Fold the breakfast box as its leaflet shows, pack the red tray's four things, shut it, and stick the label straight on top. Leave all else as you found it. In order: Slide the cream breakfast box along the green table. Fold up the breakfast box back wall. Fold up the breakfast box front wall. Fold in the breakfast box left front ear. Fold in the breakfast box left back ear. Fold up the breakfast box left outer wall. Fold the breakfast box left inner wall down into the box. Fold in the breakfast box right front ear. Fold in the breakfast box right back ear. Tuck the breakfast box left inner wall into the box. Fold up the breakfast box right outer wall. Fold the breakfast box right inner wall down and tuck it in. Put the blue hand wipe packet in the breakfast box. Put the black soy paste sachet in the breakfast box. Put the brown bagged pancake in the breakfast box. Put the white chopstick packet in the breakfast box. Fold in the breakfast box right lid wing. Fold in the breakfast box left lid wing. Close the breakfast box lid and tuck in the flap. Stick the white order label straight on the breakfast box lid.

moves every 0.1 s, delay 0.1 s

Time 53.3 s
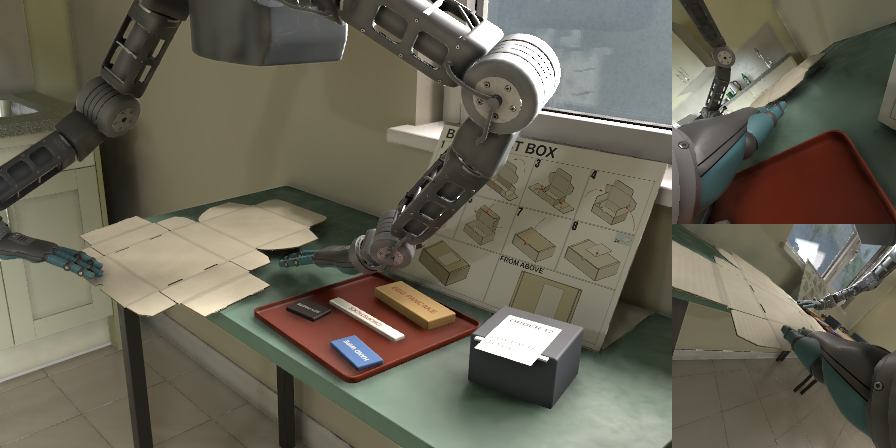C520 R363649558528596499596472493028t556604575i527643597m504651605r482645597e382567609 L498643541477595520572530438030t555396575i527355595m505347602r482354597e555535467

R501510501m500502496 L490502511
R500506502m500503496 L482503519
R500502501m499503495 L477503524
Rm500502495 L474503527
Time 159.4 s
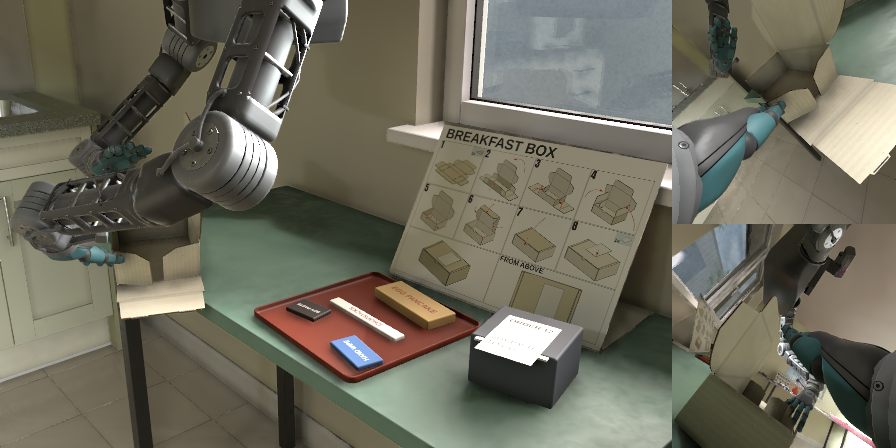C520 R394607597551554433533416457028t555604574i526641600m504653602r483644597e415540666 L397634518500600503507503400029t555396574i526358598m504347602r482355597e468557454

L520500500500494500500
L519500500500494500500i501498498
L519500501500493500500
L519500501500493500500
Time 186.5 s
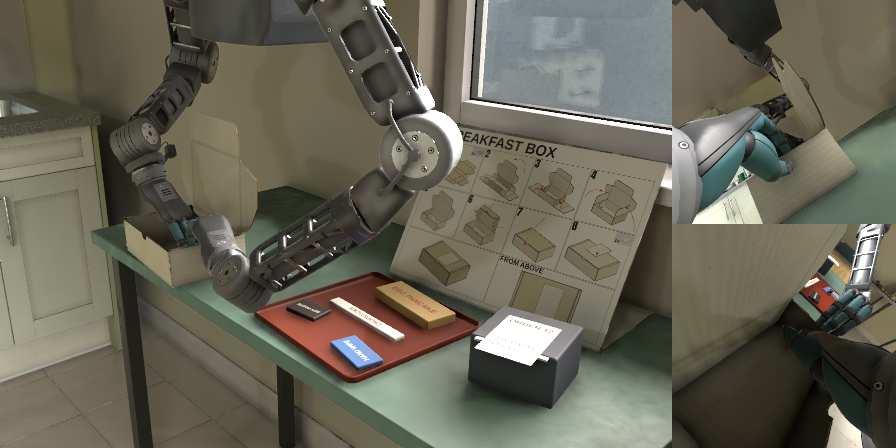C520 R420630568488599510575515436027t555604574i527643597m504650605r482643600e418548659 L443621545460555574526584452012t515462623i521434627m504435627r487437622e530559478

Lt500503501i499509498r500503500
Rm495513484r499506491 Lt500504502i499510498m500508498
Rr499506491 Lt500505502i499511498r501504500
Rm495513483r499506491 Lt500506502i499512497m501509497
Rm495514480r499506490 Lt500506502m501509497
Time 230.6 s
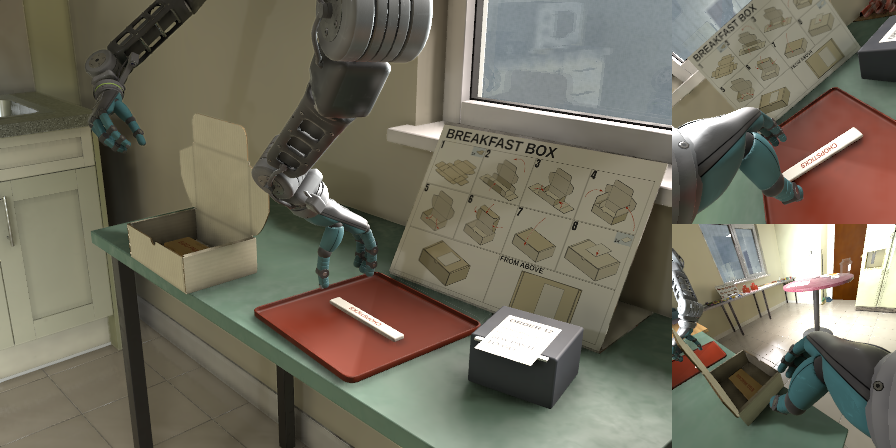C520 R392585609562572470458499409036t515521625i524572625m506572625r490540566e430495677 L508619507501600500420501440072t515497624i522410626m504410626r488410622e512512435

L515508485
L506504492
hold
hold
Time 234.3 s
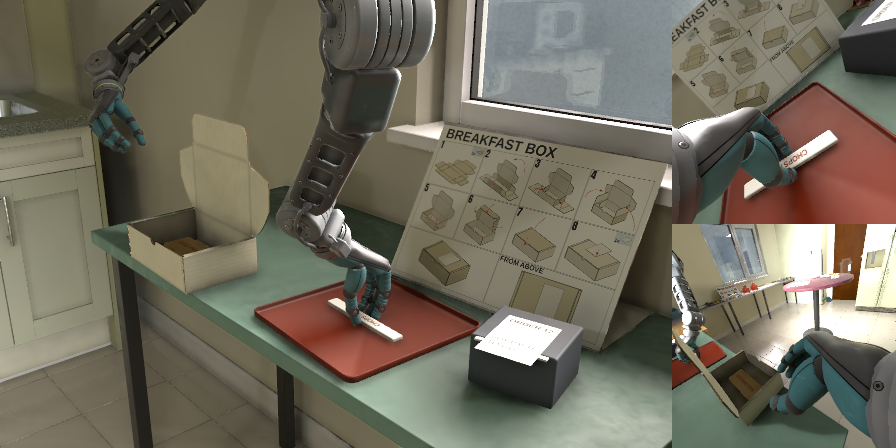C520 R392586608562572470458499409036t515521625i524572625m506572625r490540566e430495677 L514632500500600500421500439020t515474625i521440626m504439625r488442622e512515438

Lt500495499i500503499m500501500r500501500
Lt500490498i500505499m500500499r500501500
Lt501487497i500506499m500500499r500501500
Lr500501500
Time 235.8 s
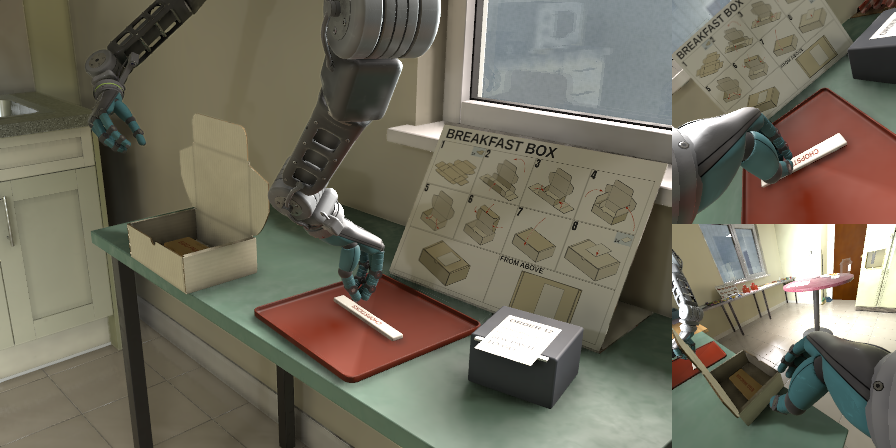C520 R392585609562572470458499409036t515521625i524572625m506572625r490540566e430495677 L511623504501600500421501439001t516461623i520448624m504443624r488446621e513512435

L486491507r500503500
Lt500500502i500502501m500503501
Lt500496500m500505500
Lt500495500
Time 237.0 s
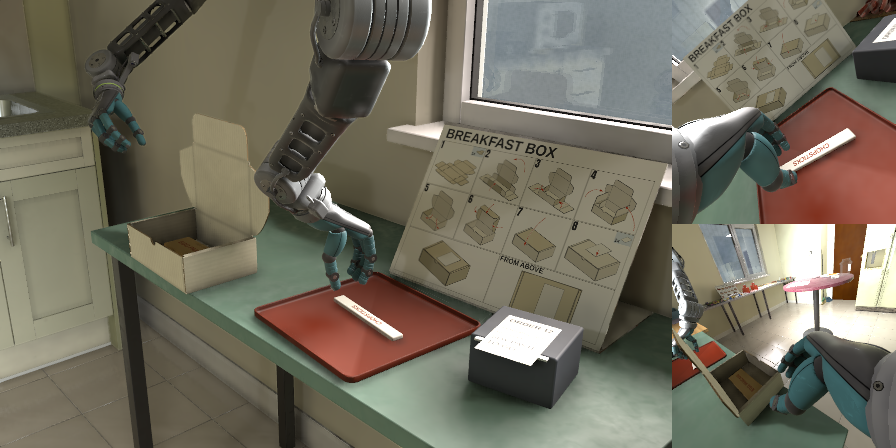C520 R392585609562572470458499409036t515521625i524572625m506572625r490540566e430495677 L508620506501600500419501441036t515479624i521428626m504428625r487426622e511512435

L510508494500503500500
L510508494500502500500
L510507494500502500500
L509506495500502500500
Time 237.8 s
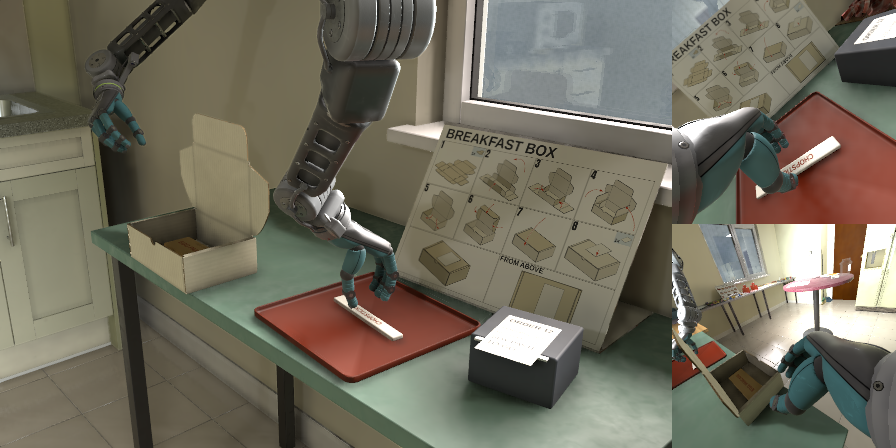C520 R392585609562572470458499409036t515521625i524572625m506572625r490540566e430495677 L515625502501600500416501446042t515481624i521425625m504425625r487425621e512512435

L500500500
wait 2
L500504500499499499500
L500508500
L500512501499499499500
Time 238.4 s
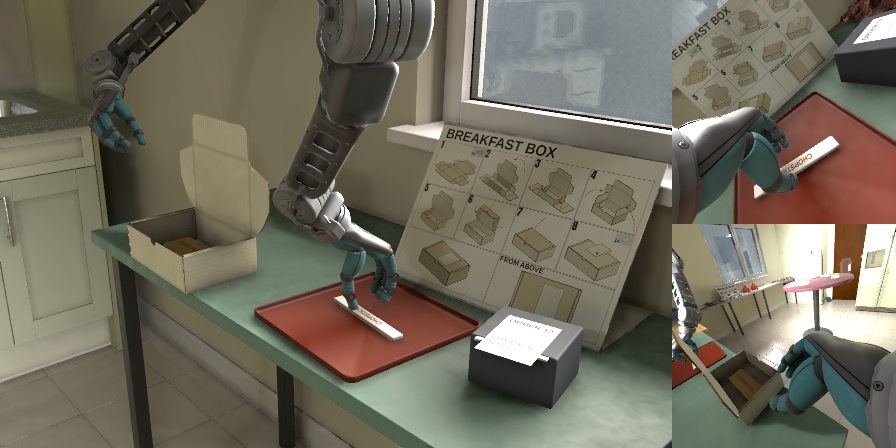C520 R392586609562572470458499409036t515521625i524572625m506572625r490540566e430495677 L515626502502600500416501446042t515481624i521425625m504425625r487425621e511513436

L501514501499499499500
L500513500
L500509500
L500506500
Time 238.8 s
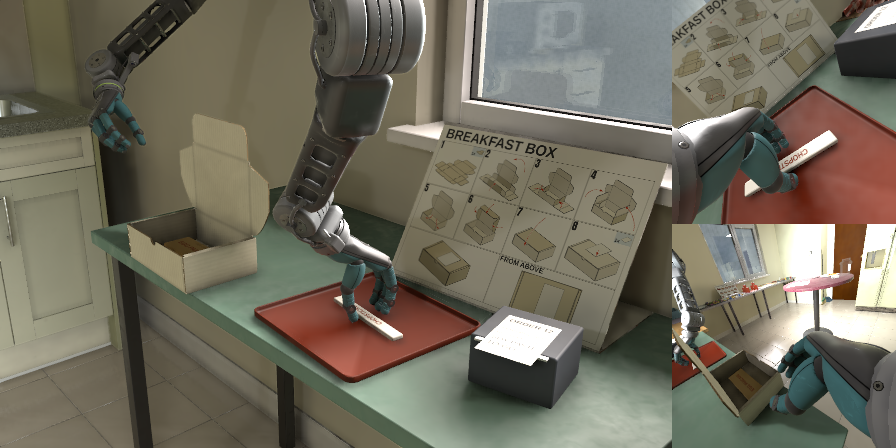C520 R392585609562572470458499409036t515521625i524572625m506572625r490540566e430495677 L515632502503600499416501445042t515481624i521425625m504425625r487425621e510517438

L500504500
hold
hold
L500502500t501500501
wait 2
Lt500495500i500505500m500505500r500505500
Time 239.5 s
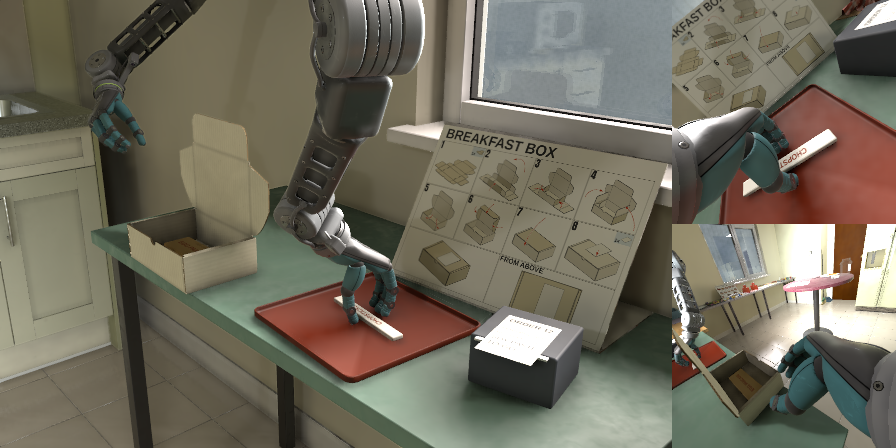C520 R392586609562572470458499409036t515521625i524572625m506572625r490540566e430495677 L515632502502600498416501445042t515482625i521425625m504425625r487425621e510517439

hold
Lt500495500i500505500m500505500r500505500
Lt500495500i500505500m500505500r500505500
Lt500495500i500505500m500505500r500505500
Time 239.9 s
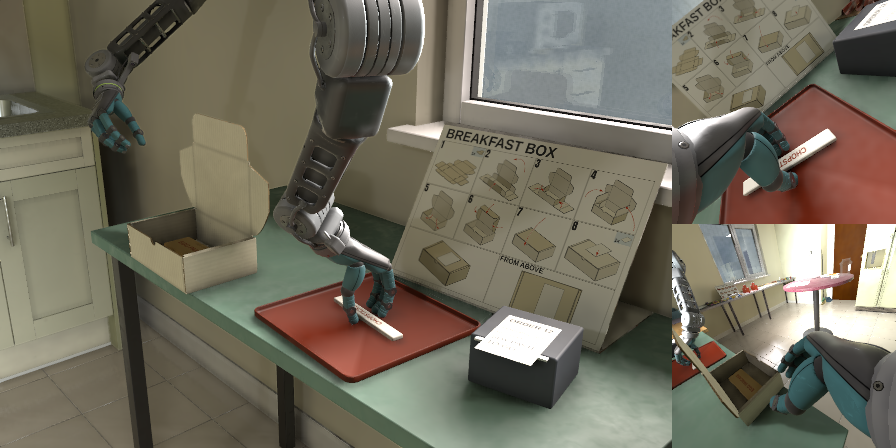C520 R392586608562572470458499409036t515521625i524572625m506572625r490540566e430495677 L515632502502600498416500445035t515480625i521430625m504430625r487430621e510517439

Lt500494500i500505500m500505500r500505500
Lt500493499i500505500m500505500r500505500
Lt500492499i500505500m500505500r500505500
Li500505500m500505500r500505500
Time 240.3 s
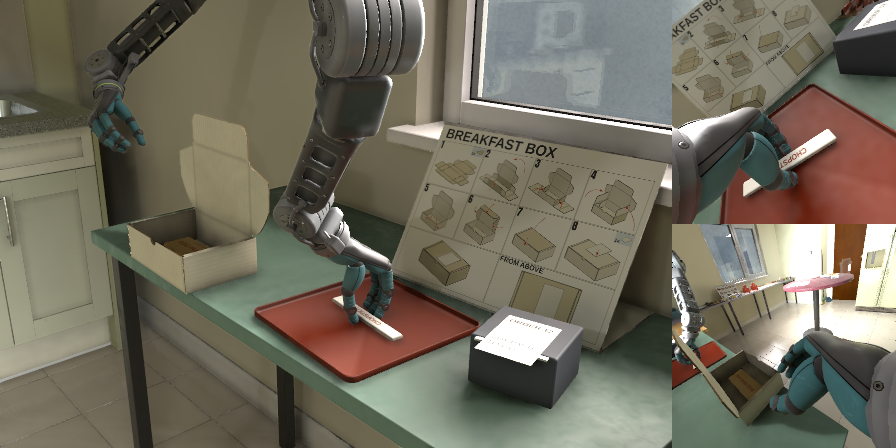C520 R392586608562572470458499409036t515521625i524572625m506572625r490540566e430495677 L515632501502600498416500445025t515478625i521437625m504437625r487437621e510517439

L501502501i500505500m500505500r500505500
Lt501494500i500505500m500505500r500505500
Lt500499500i500505500m500503500r500505500
Lt501495499i500502499m500500499r500504500
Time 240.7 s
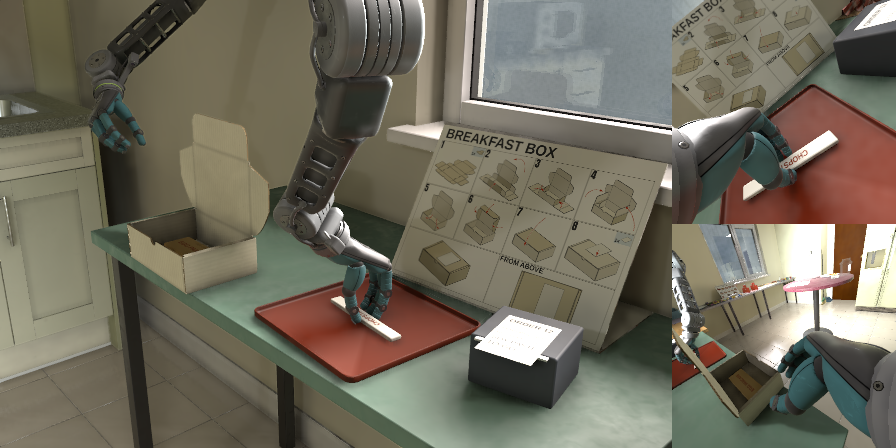C520 R392586608562572470458499409036t515521625i524572625m506572625r490540566e430495677 L515632502502600498416501445019t515476625i521441626m504442626r487443622e510517439

Lt501490498i499503498m500501499
Lt501489498r500501500
Lt501488498i500504499m500502500
Li500505499m500503499r500502499
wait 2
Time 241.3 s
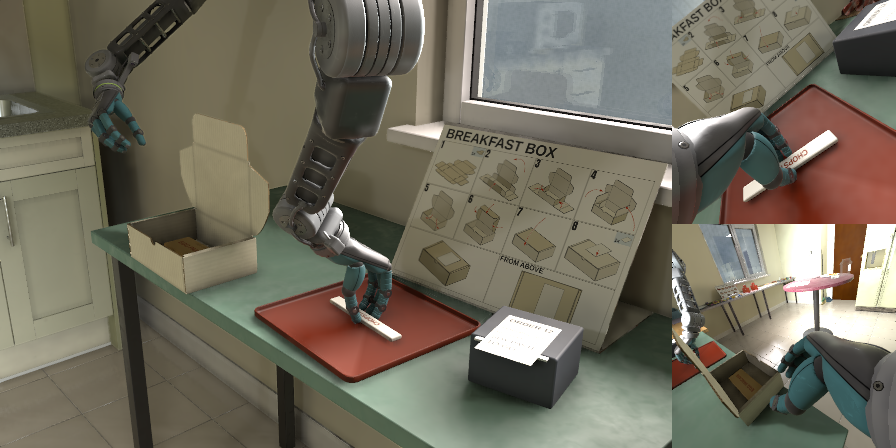C520 R392585608562572470458499409036t515521625i524572625m506572625r490540566e430495677 L515632502502600498416501445018t515475625i521442626m504442625r487444622e510517439

L500498501
L500493501
L497485504
L492477508
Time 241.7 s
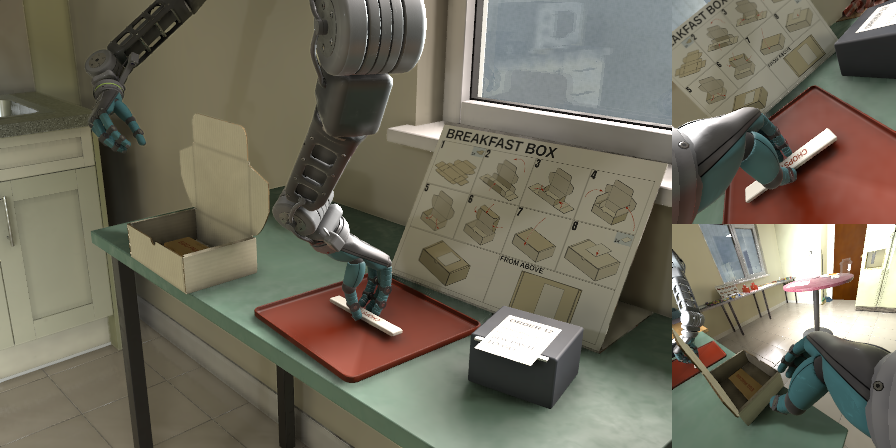C520 R392585609562572470458499409036t515521625i524572625m506572625r490540566e430495677 L515630502502600499416501445017t515474625i521441626m504442625r487446621e510516438

L484472513499499500500
L477472517
L468476517500498500500
L461482515501497500500t499490498
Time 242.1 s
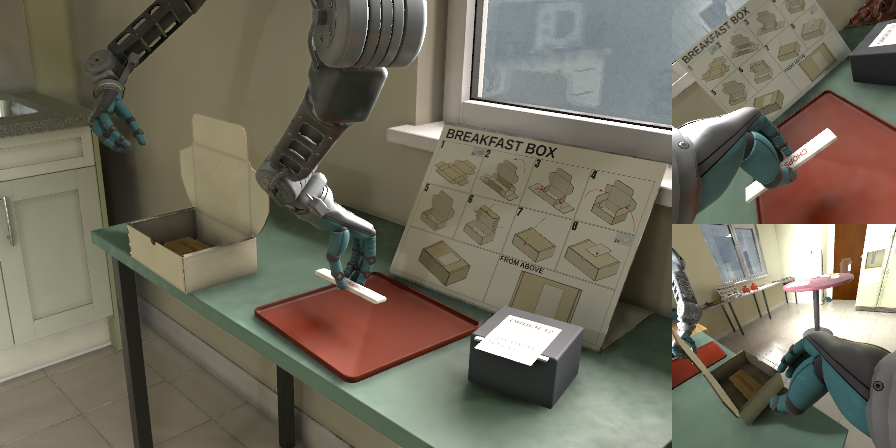C520 R392585609562572470458499409036t515521625i524572625m506572625r490540566e430495677 L507619508502600498417501444017t515474625i521441626m504442625r487446621e510514436

L456487512501497501500
L454490511501497501500
L452491510501496500500
L452492510501496500500
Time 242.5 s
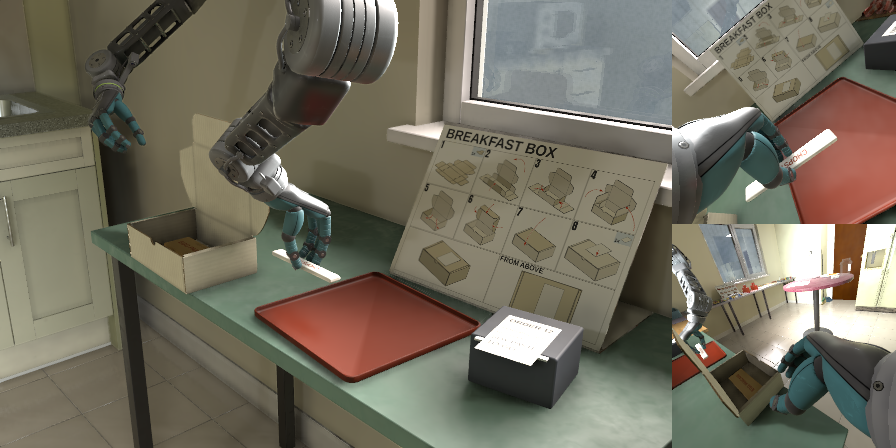C520 R392585609562572470458499409036t515521625i524572625m506572625r490540566e430495677 L487613513502600499420501440017t514474625i521441626m504442625r487446621e502518437

L454492512501497501500
L456493515501497501500
L460495522
L464497529500499500500
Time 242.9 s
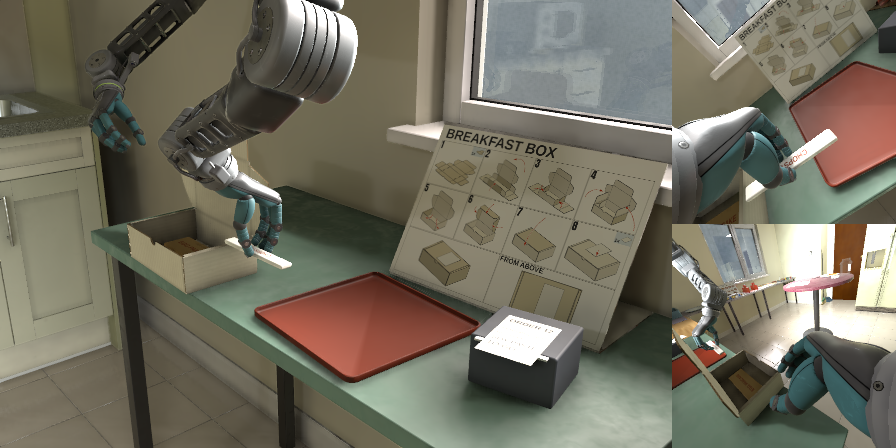C520 R392585609562572470458499409036t515521625i524572625m506572625r490540566e430495677 L468610519501600501423501437017t514474625i521441626m504442625r487446621e492522440

L467499535500499500500
L469500538
L470500539
L470500539
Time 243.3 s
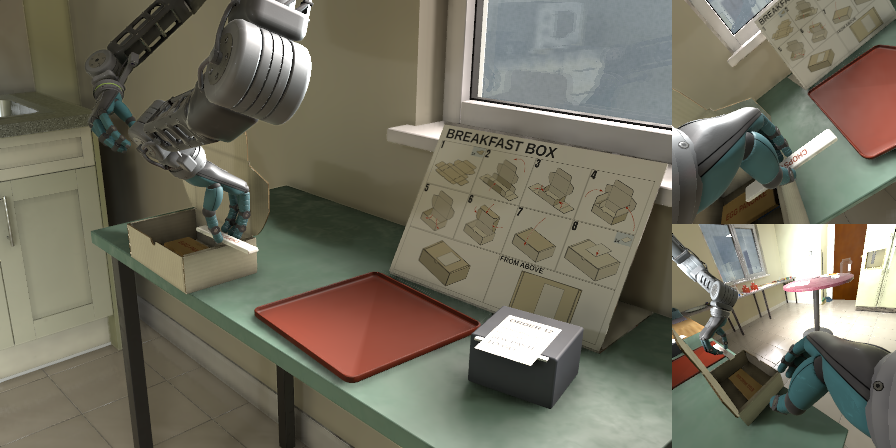C520 R392585609562572470458499409036t515521625i524572625m506572625r490540566e430495677 L453610534501600501423501436017t514474625i521441626m504442625r487446621e479530451

L470501539
L470502539
L472506539
L475511536
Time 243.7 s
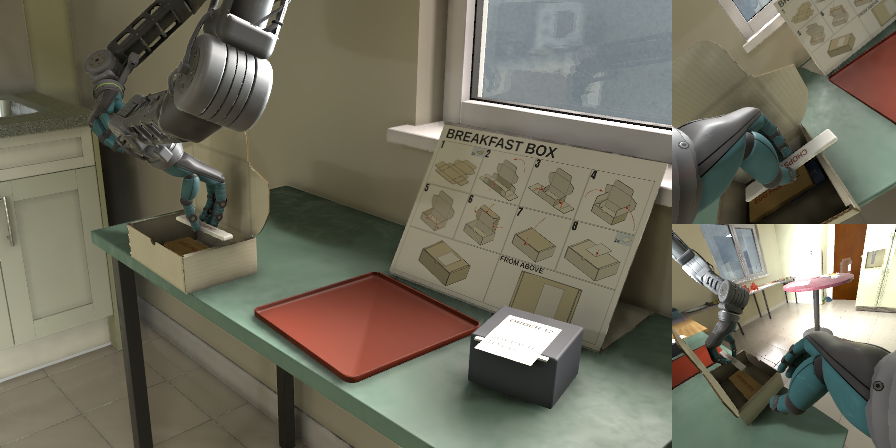C520 R392585609562572470458499409036t515521625i524572625m506572625r490540566e430495677 L440611551501600500423501436017t514474625i521441626m504442625r487446621e466535467

L482519529
L488526521
L494527512
L497524505
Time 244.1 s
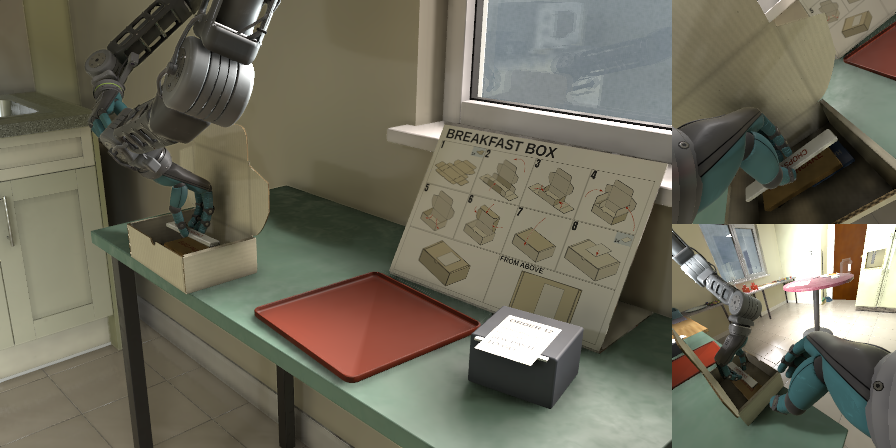C520 R392585609562572470458499409036t515521625i524572625m506572625r490540566e430495677 L432620562501600500423501436017t514474625i521441626m504442625r487446621e459537483

L500517500
L501509500
L500504500
hold
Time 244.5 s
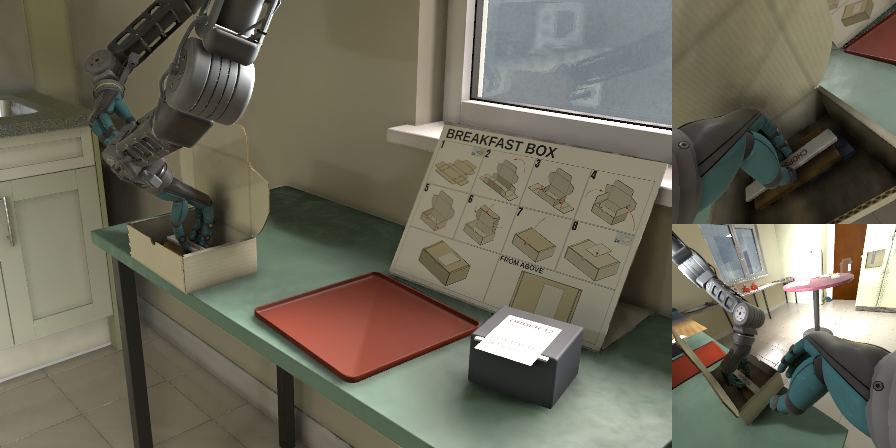C520 R392585609562572470458499409036t515521625i524572625m506572625r490540566e430495677 L432626563501600500423501436017t514474625i521441626m504442625r487446621e458538488

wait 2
Lt500492498i500504498m500502499
Lt500497500i500501500m500501500
Lt500501500i500499500m500499500r500499500
Lt500503500i500497500m500497500r500496500
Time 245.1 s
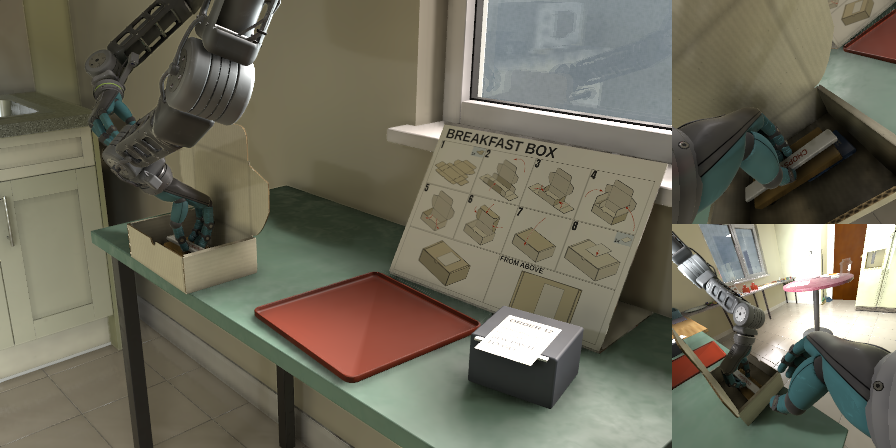C520 R392585609562572470458499409036t515521625i524572625m506572625r490540566e430495677 L432626563501600501423501436019t515475625i521440626m504441626r487446621e458538488

Lt500505500i500495500m500495500r500494500
Lt500511499i500485499m500487499r500481500
Lt500506500i500487500m500487500
Lt501501500
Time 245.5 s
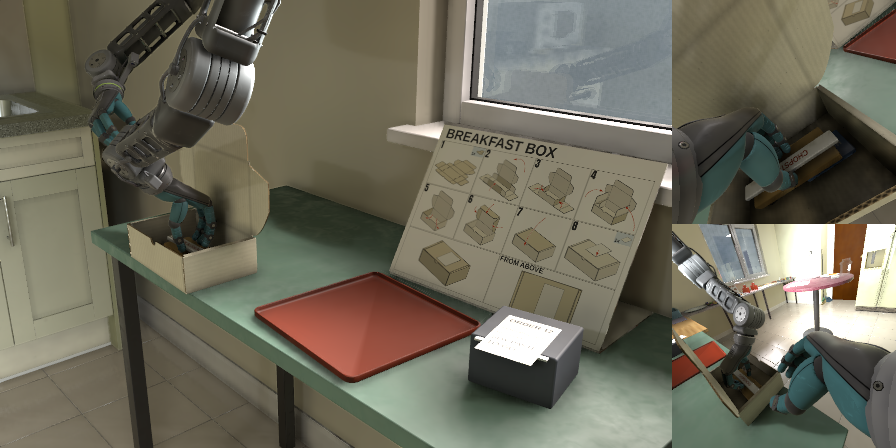C520 R392585609562572470458499409036t515521625i524572625m506572625r490540566e430495677 L432626563501600500423501436040t514484624i521428625m504429625r487429621e458538488

hold
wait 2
L500499500
L500497500
L500491499
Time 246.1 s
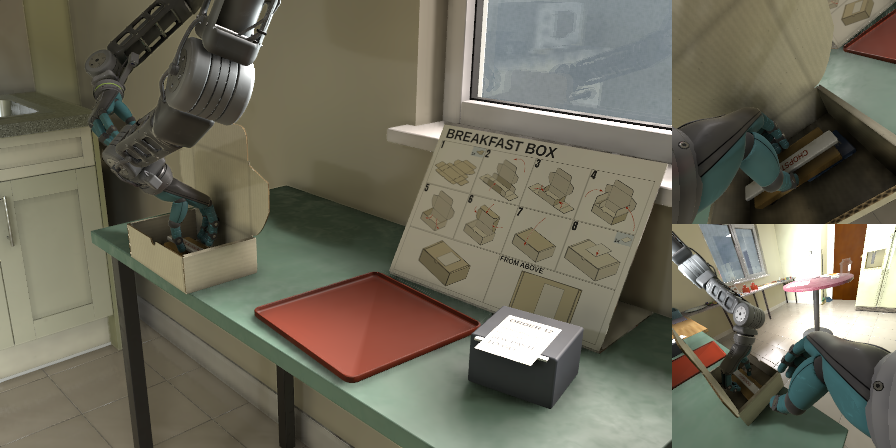C520 R392585609562572470458499409036t515521625i524572625m506572625r490540566e430495677 L432626563501600501423501436041t515481625i521425626m504426625r487425621e458538488

L501483497
L504476492e501497478
L507472486500499500500
L510474481500497500500
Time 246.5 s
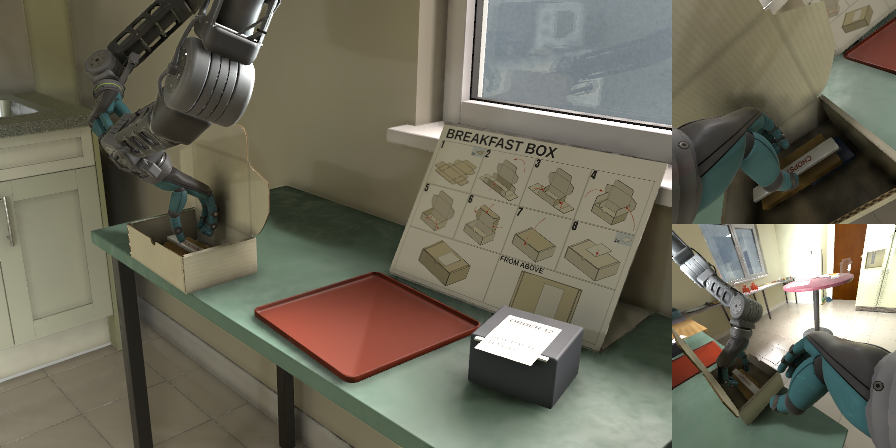C520 R392585609562572470458499409036t515521625i524572625m506572625r490540566e430495677 L433619562500600501423501436041t515481625i521425626m504426625r487425621e458537483

L511479479500494499500
L508483483500489499500
L503486488500485500500
L500488492500483500500
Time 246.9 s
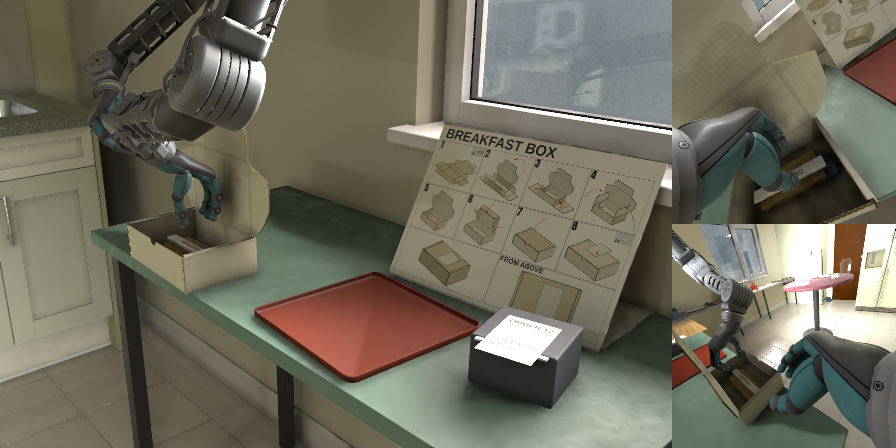C520 R392585609562572470458499409036t515521625i524572625m506572625r490540566e430495677 L437609554501600501430501429041t515481625i521425626m504426625r487425621e464536470

L499489494500482500500
L498488494500482500500
L498488494500482500500
L498488495500481500500
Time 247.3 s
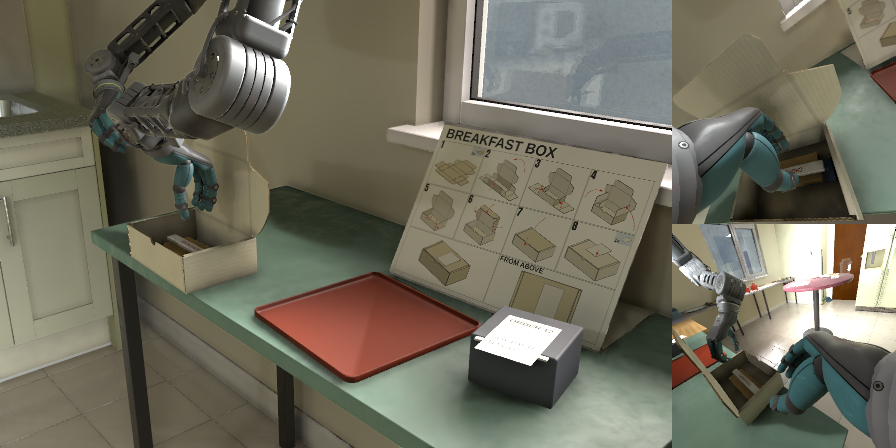C520 R392585609562572470458499409036t515521625i524572625m506572625r490540566e430495677 L437604551500600501451501413041t515481625i521425626m504426625r487425621e473535462

L499488495500481500500
L499488494500482500500
L499489494500482500500
L499489495500482500500
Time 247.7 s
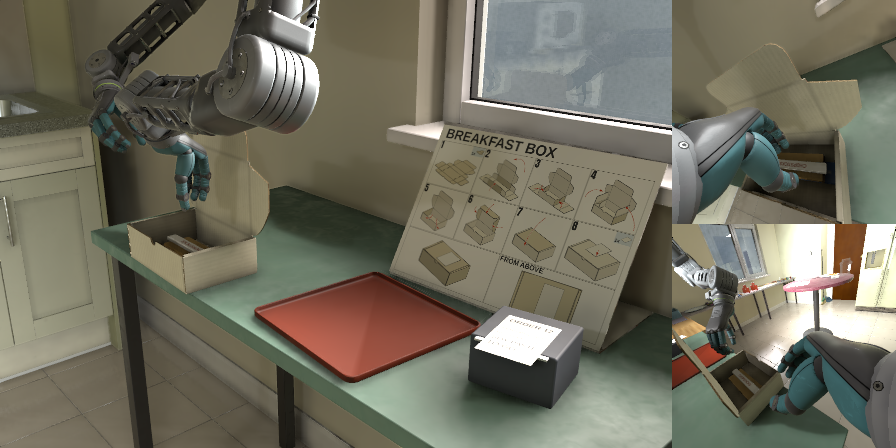C520 R392585609562572470458499409036t515521625i524572625m506572625r490540566e430495677 L436599549500600501477501403041t515481625i521425626m504426625r487425621e481534458

L499489495500482500500
L499489496500481500500
L500490497500481500500
L501491499500482500500
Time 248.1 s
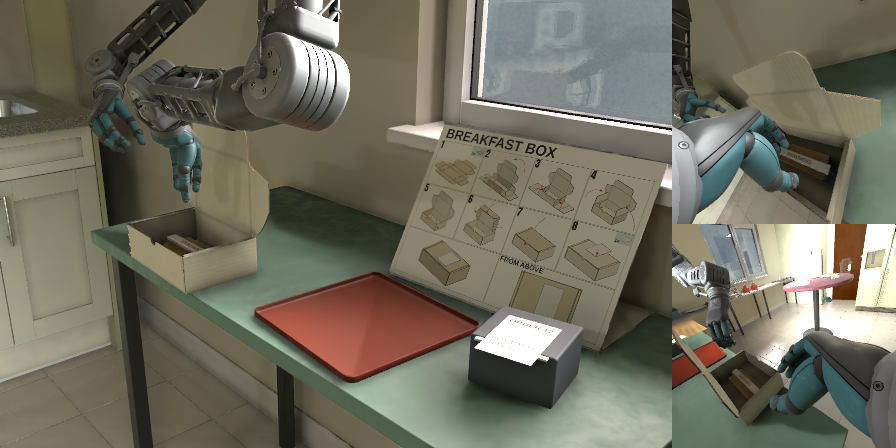C520 R392585609562572470458499409036t515521625i524572625m506572625r490540566e430495677 L435594547500600501505501400041t515481625i521425626m504426625r487425621e491534455

L501492499500482500500
L501492499500482500500
L501492498500482500500
L501492498500481500500
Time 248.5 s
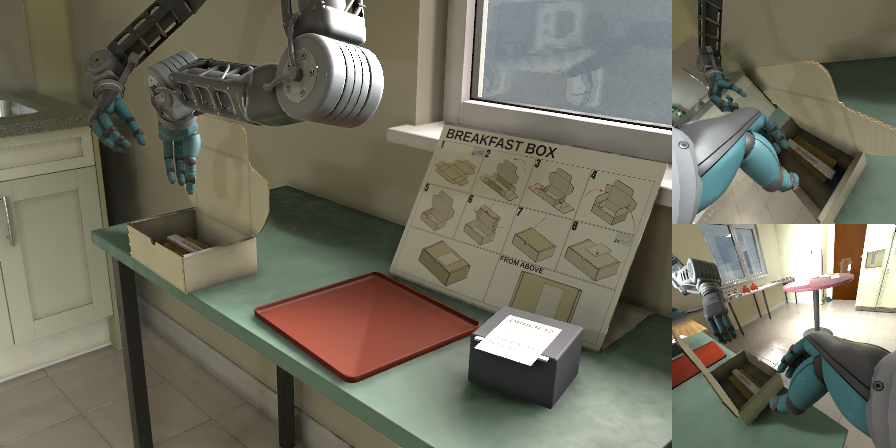C520 R392585609562572470458499409036t515521625i524572625m506572625r490540566e430495677 L436590546500600501535500406041t515481625i521425626m504426625r487425621e503533457

L501492498500481500500
L501492499499482500500
L501492499499482500500
L500492499500481501500
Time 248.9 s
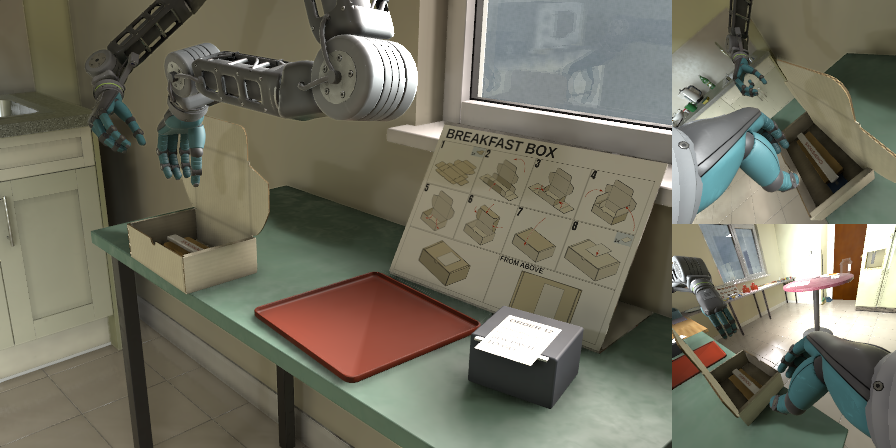C520 R392585609562572470458499409036t515521625i524572625m506572625r490540566e430495677 L436586546500600500556500417041t515481625i521425626m504426625r487425621e511533461

L501492498500481501500
L501492498500482500500
L501492498500482500500
L503492498500482500500
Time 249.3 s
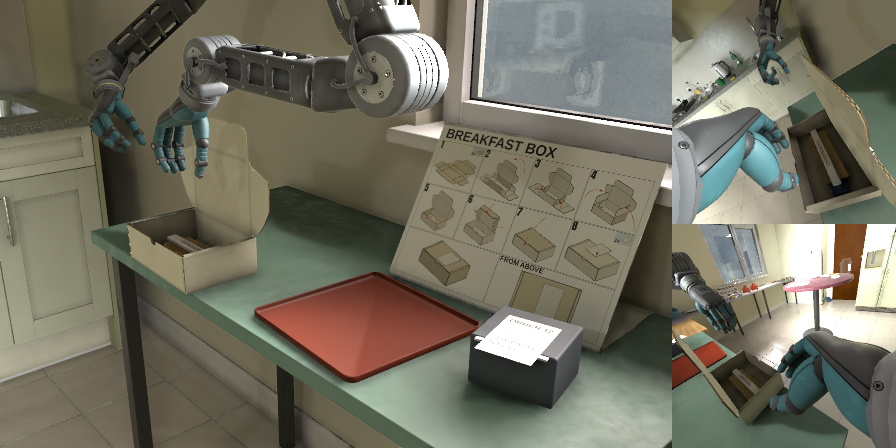C520 R392585609562572470458499409036t515521625i524572625m506572625r490540566e430495677 L437583545500600501577501436041t515481625i521425626m504426625r487425621e521533468

L506493498500482500500
L511494497500482500500
L517496497501482500500
L523497496501481500500
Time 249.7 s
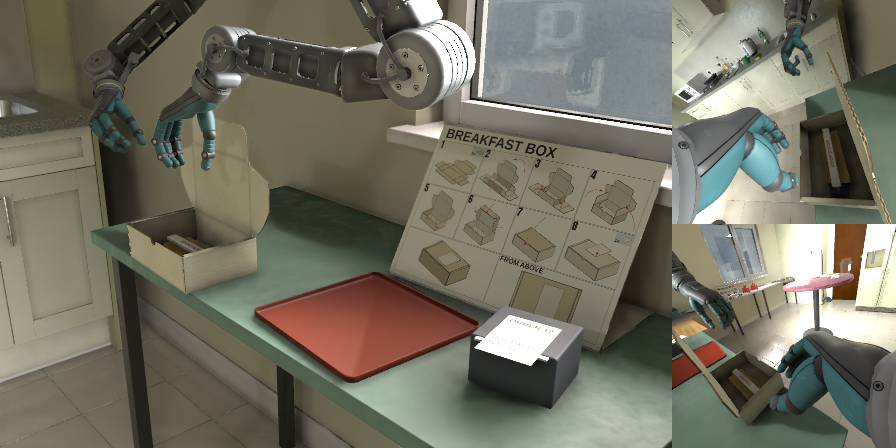C520 R392585609562572470458499409036t515521625i524572625m506572625r490540566e430495677 L439580544500600501591501459041t515481625i521425626m504426625r487425621e532530477

L527499495501481500500
L529499495502482500500
L529499495502482500500e529472506
L528499494502482500500
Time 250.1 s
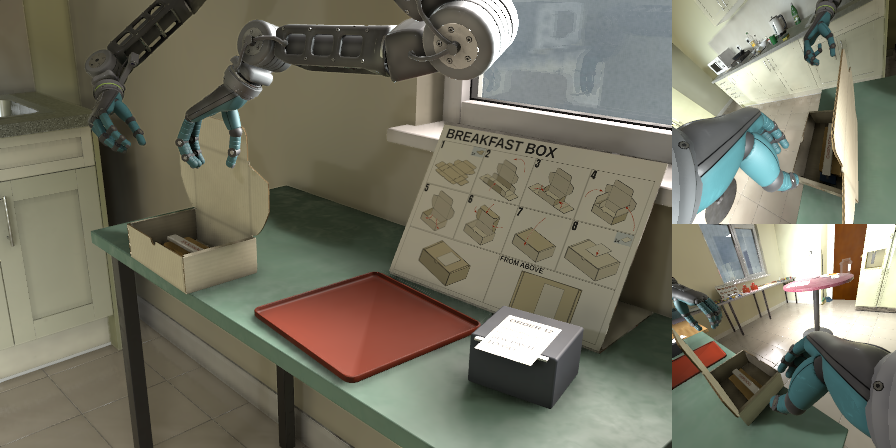C520 R392585609562572470458499409036t515521625i524572625m506572625r490540566e430495677 L450579543499600504599501486041t515481625i521425626m504426625r487425621e547519483

L528499495502482500500e520476501
L527499496501483500500e513482495
L525499496501484500500e507487491
L519498497501488501500e504491492
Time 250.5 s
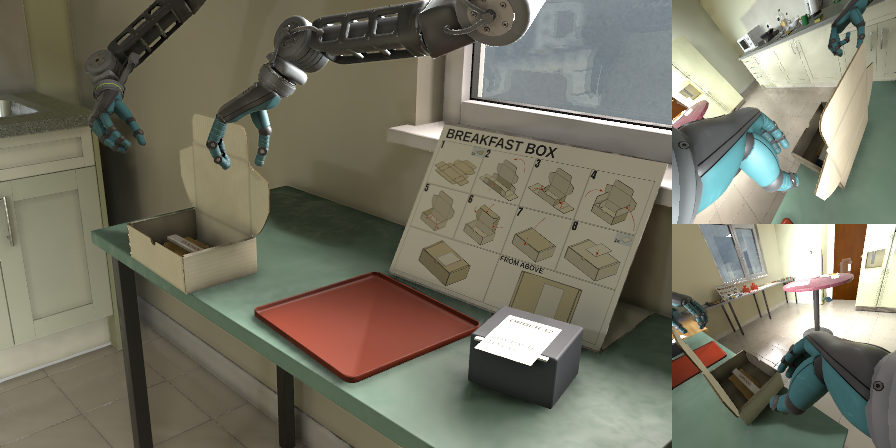C520 R392585609562572470458499409036t515521625i524572625m506572625r490540566e430495677 L464578541498600507599501515041t515481625i521425626m504426625r487425621e556508481

L512499498501492501500e502495494
L506500499501496500500e500498497
L501500500e499500500
Le499501501
